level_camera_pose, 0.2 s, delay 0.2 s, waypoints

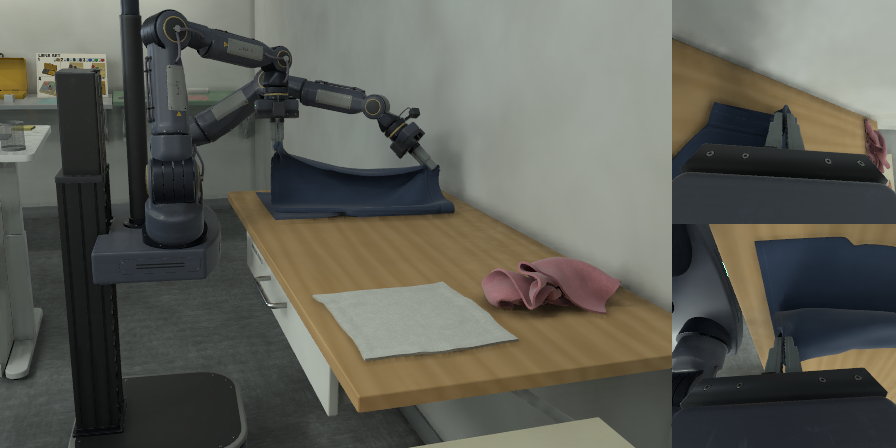R -146 322 1820, 4 99 -16, 97 0 23, 3. L 271 374 1869, 69 67 -28, 24 -57 -78, 5. Base. Camera 1354, 1 28 96, 100 -3 0
R464580705504599484597500523003 L568594717569567472524443422005 B500500500

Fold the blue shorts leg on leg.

R470567686505598480597500523004 L570589709567570476525448418004 B500501500
